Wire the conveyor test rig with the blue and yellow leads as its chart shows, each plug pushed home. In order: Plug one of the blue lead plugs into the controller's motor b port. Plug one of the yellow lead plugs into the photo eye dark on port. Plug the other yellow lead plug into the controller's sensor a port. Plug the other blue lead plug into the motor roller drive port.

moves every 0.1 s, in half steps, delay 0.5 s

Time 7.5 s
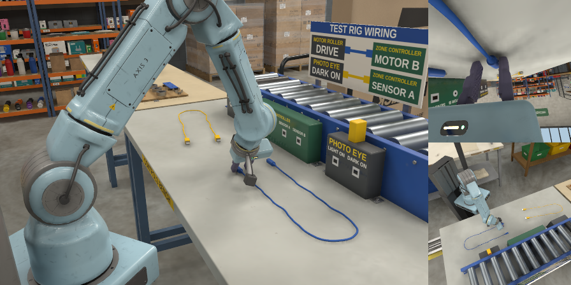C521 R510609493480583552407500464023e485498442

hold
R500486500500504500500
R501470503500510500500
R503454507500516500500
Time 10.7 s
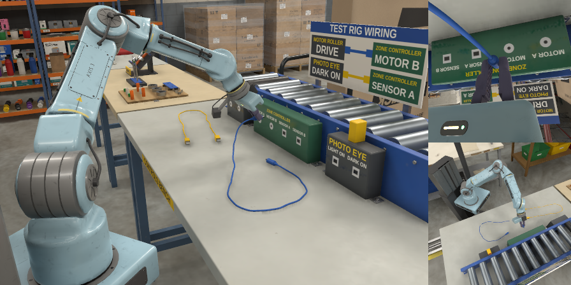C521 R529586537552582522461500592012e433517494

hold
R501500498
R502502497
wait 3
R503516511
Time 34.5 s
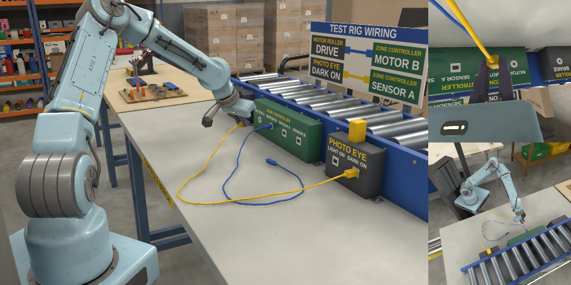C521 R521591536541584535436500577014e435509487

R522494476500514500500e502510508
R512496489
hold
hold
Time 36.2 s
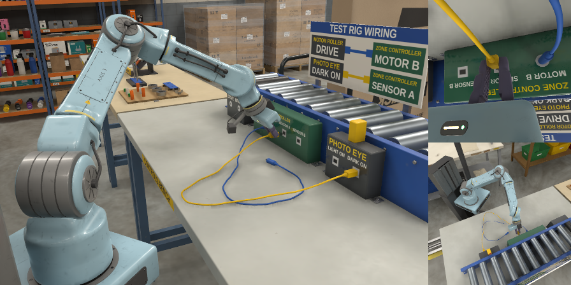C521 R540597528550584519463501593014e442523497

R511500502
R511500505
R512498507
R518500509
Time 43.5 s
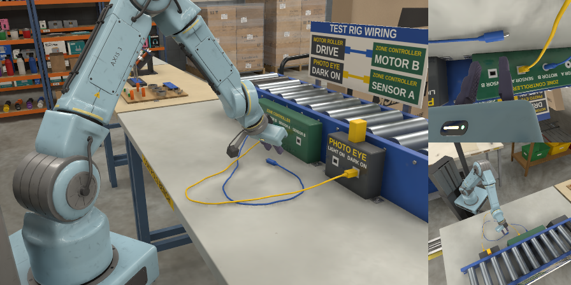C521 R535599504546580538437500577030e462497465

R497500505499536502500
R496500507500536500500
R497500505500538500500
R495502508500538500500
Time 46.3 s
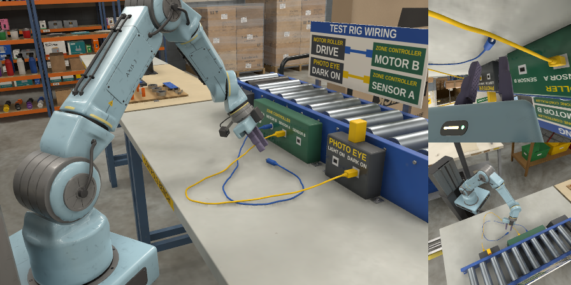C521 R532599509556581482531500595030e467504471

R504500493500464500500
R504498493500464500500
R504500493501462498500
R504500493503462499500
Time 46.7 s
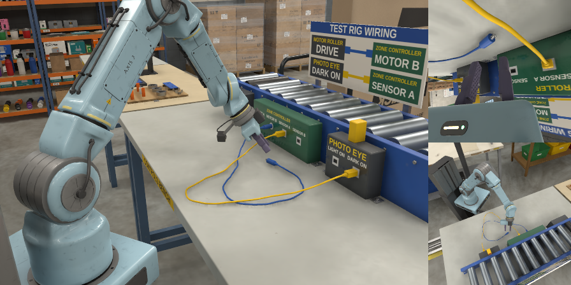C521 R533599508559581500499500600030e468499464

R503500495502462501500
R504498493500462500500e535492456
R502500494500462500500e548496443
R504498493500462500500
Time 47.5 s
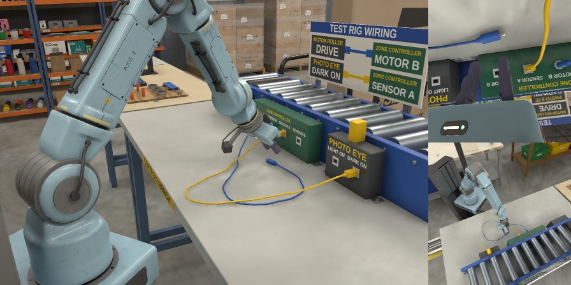C521 R535599505550581532445500584030e475495450

R502500494502462501500
R503500492500462500500
R501500491500462500500
R501498491503462499500
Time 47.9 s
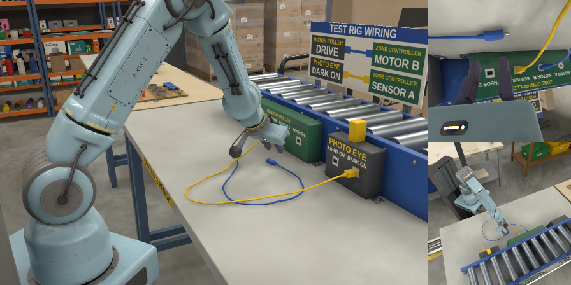C521 R535599504540580544426501567030e483496441

R502500489502462501500
R501500491500462500500
R500500493500462500500
R502500489502464501500
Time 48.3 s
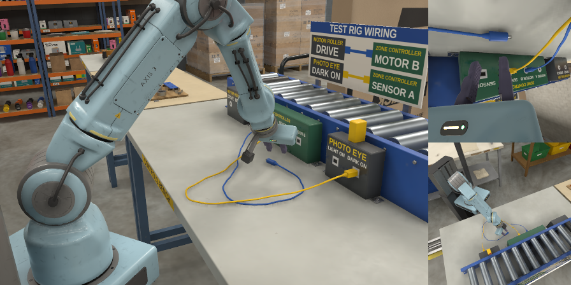C521 R535599502526581553410500543030e491499430

R500500488502462501500
R500500488500462500500
R501500491500464500500e516518493
R501500491500466500500e517518496
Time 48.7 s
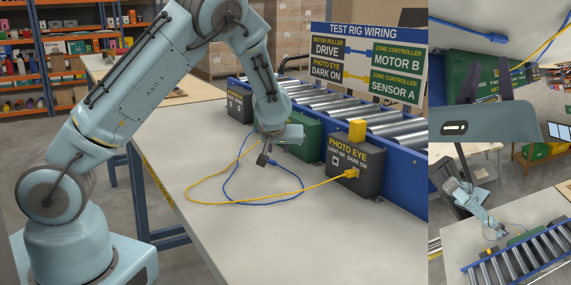C521 R535599500509580559401500515030e497502421

R501502491500468500500e518518495
R501500491500478500500e512514496
R500500496502486501500e507508497
hold
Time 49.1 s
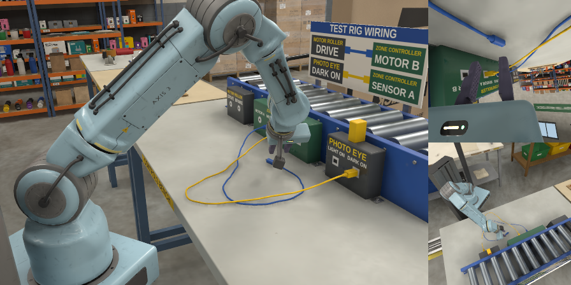C521 R535599498492580559401500487030e502507417

hold
hold
R494510506
R491520514
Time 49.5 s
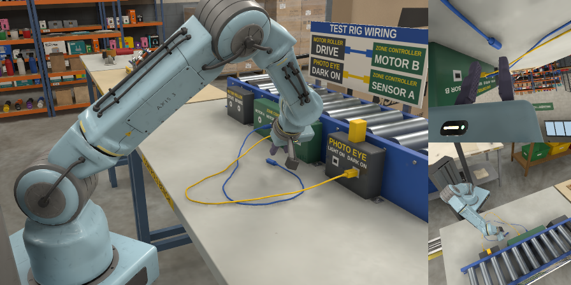C521 R535599496480580557406500467030e505510415

R488528519498498499500
R489532521
R491532522
R494526517
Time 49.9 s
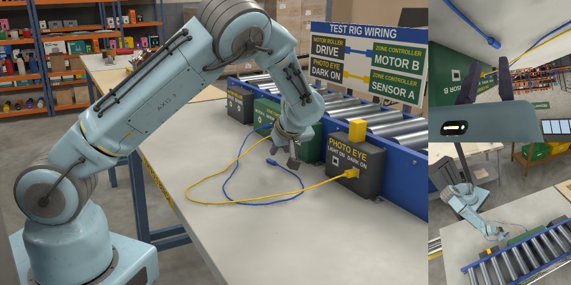C521 R536599496479580557406500465030e505511415

R497520512
R498514511
hold
hold
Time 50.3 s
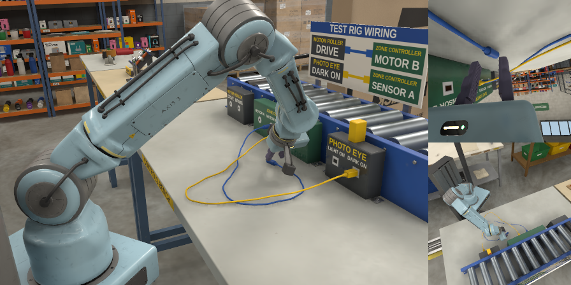C521 R533606500479580556407500464030e507514419

R500500500500500500470
R500500500
hold
hold
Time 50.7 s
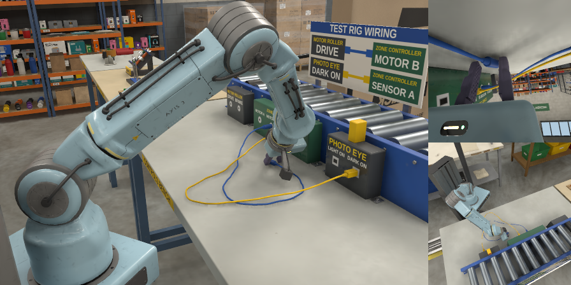C521 R532610503479580556407500464030e509517422

hold
hold
hold
hold
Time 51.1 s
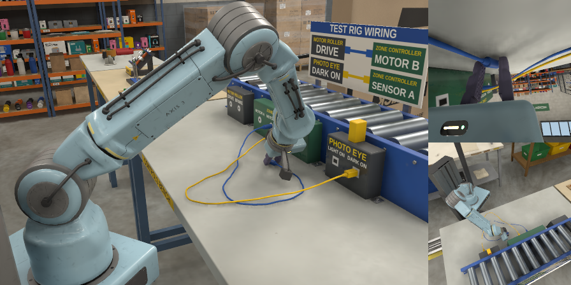C521 R532610503479580556407500464018e509517422

hold
hold
R500486500499504502500
R500468500498508503500
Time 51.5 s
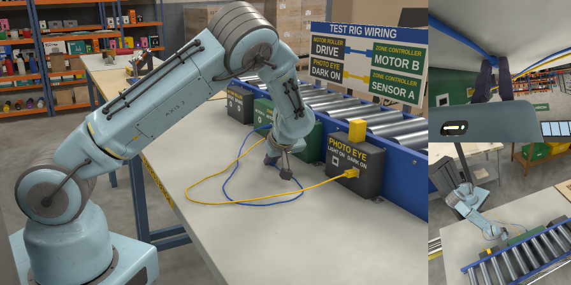C521 R532610503479580556407500464012e509517422

R497448505496512507500
R493438512494518510500
R482442524494522513500
R474458538493526515500
R466476550494528517500
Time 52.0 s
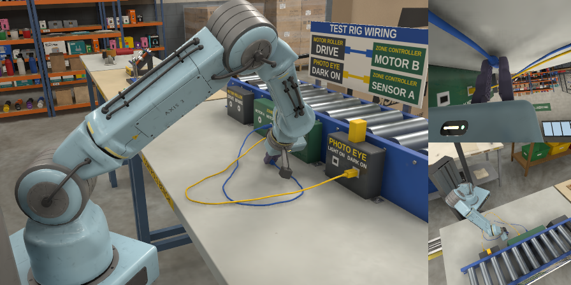C521 R532606503480580556405499467012e508515422

R459486562495530518500
R454492566496532521500
R453494567496534521500
R454494570499534521500
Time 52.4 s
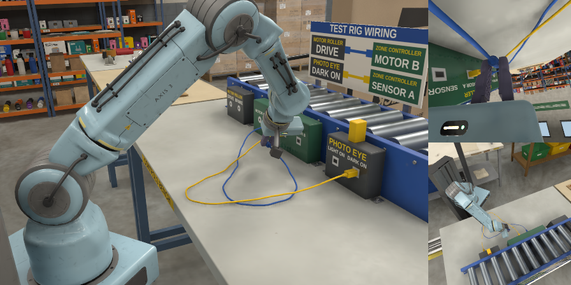C521 R530596507481581556402490481012e502508424

R456494569500532519500
R460496572503532518500
R461496573504534519500
R466498573506534520500
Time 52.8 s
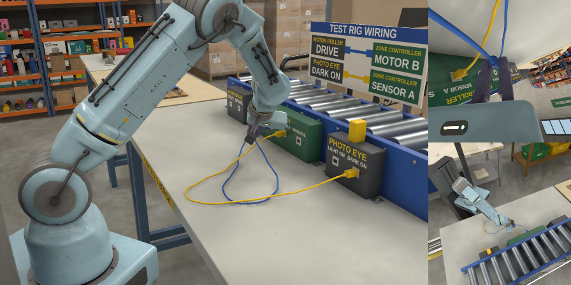C521 R521593520482580557403475504012e496504434

R470498573507532519500
R475498577508532517500
R479500579510532518500
R483502579513532517500
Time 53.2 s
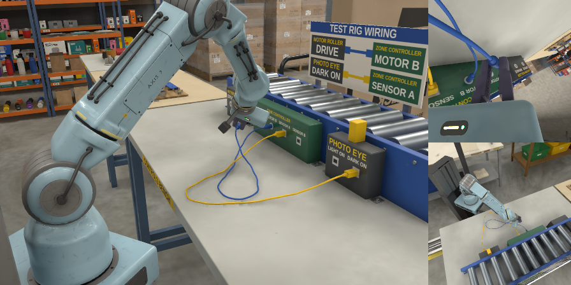C521 R511592538486576563414460530012e490504447

R486502579514534516500
R489504581513534513500
R494504584515534514500
R499506584516532512500
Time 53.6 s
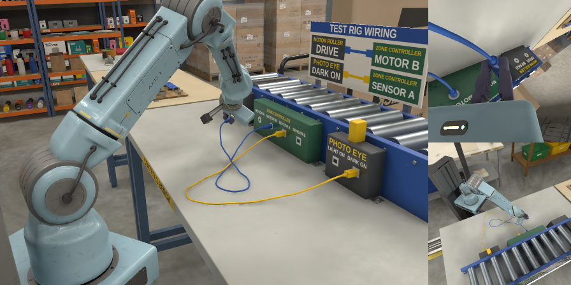C521 R506591552491571569427448545012e488506454

R502506584518532509500
R501506585518534509500
R503506585521534508500
R502504579520532506500
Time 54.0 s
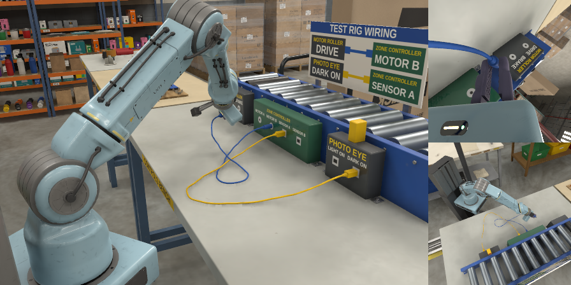C521 R503592570502564577447435555012e488514463

R507504568517528503500e495574546
R501502550512520503500
R502502530509514501500
R501498513
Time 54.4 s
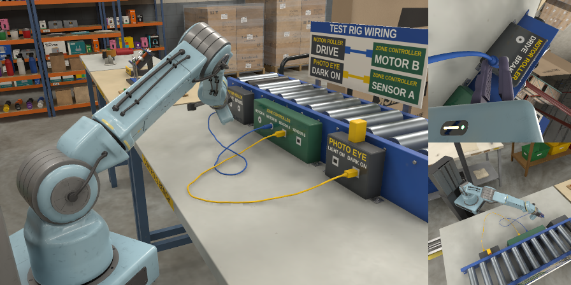C521 R504594589517554582466425556012e492528472

R501498506
hold
hold
R499504521
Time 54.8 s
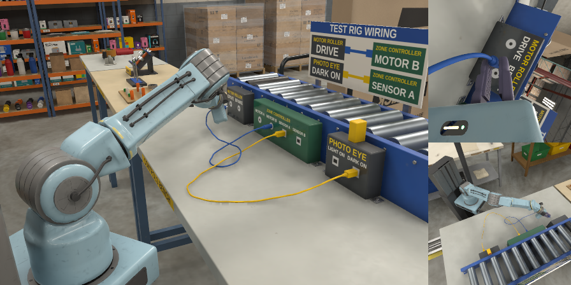C521 R504595602530546584479418553012e491543482

R498508541
R498510556
R503506556
R508504543
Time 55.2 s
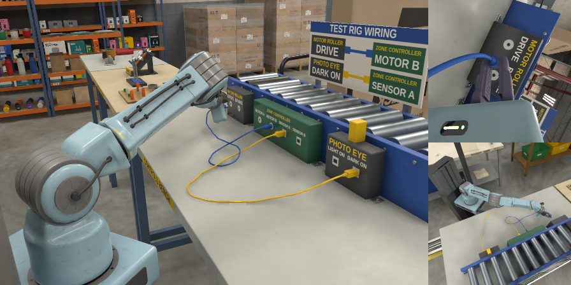C521 R504594603532544584479417552012e490544484

R513502525
R511500509
hold
hold
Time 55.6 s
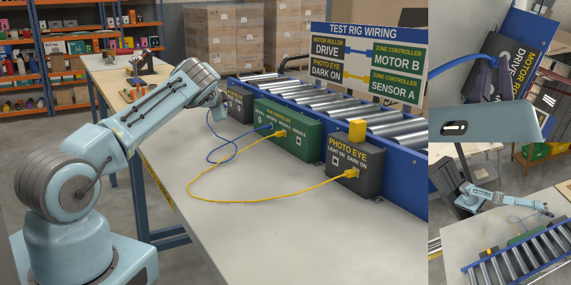C521 R504596612532544584479417552012e484549490

hold
R503498502
R508496503
R510498504
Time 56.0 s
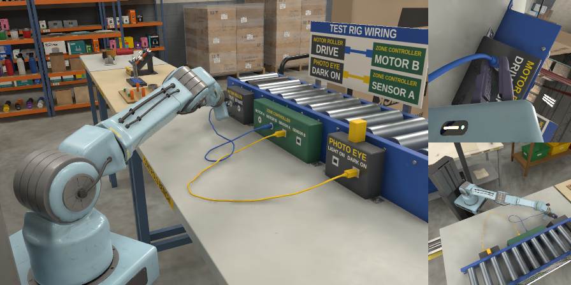C521 R506596617532544584479417552012e478555496

R510500504
R511500505
R515500507
R521500508
R527500510
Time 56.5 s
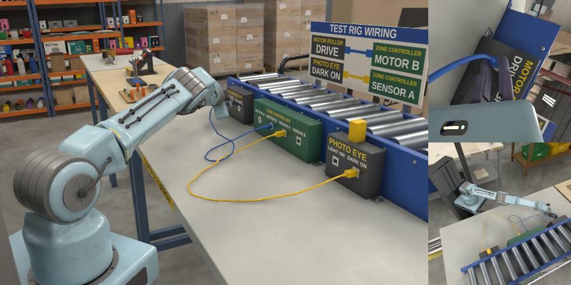C521 R507596617532544584479417552012e478555496

R527500510
hold
hold
hold
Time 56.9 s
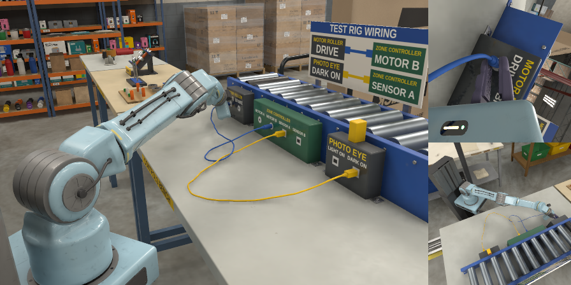C521 R508596618531545584480417552012e478559497

R508498503
R498498499
R499500497
hold
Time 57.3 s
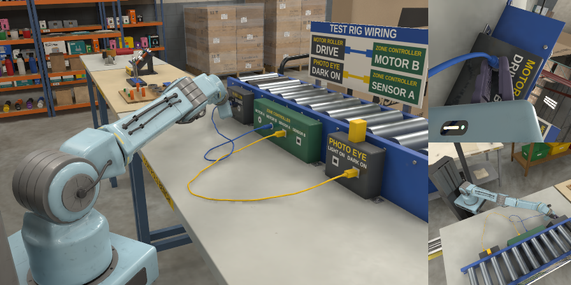C521 R510596619530546584480417553012e478561497

hold
R499498497500502500518
hold
hold
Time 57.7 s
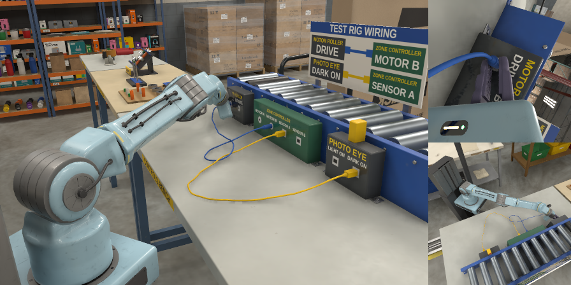C521 R510596619531545584479417552012e478559497

hold
hold
hold
R495494492
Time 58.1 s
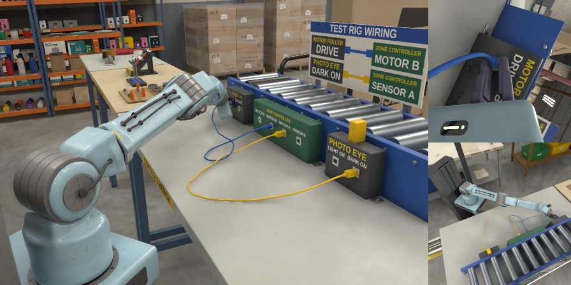C521 R509596618532544584479417551019e478558497

R491488480
R482474465e521434471
R472464454e527424460
R458450454e519422458
R445444460e506426464
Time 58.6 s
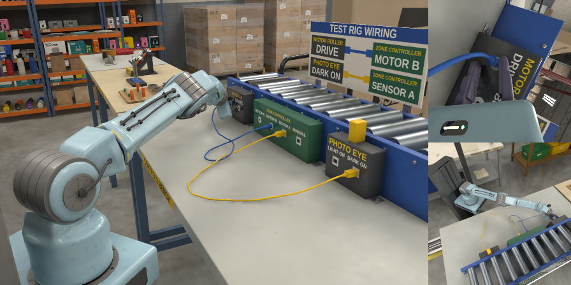C521 R509596618532544584479417552030e478558497

R438442468e494432472
R441444474e486440477
R456458484
R473474490
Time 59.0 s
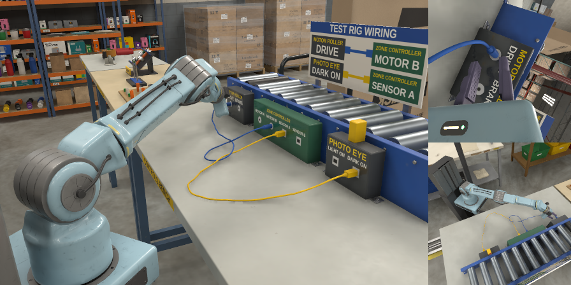C521 R505591611532544584479417552030e481546491

R489490495
hold
hold
hold
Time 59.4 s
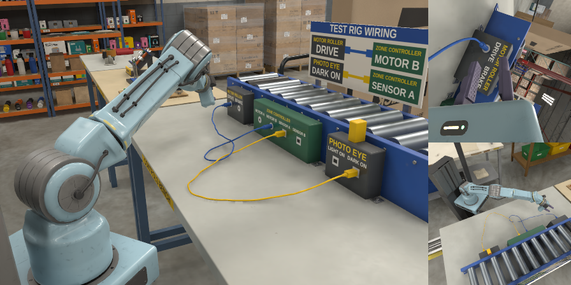C521 R493579604532544584479417552030e481531484

hold
hold
hold
hold
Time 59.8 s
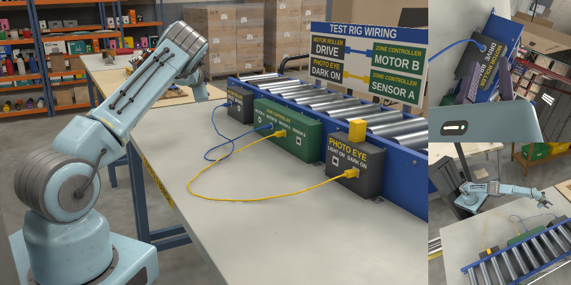C521 R489575603532544584479417552030e479527483

hold
hold
hold
hold
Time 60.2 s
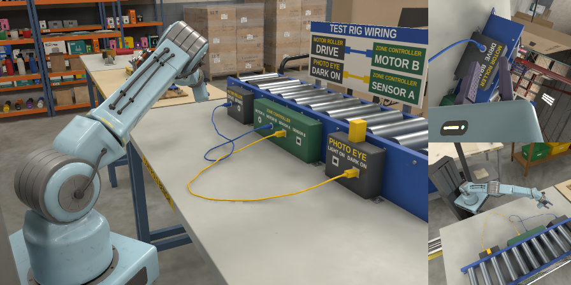C521 R489575603532544584479417552030e479527483

hold
hold
hold
hold
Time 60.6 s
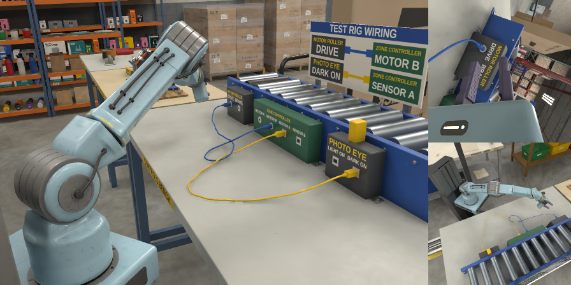C521 R489575603532544584479417552030e479527483

done
